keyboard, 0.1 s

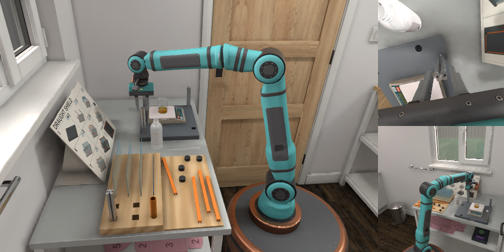R -206 623 1240, 0 100 0, -99 0 -11, 34. Base. Camera 1572, 1 50 87, 100 -2 0

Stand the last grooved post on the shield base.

> a1 r5 s20
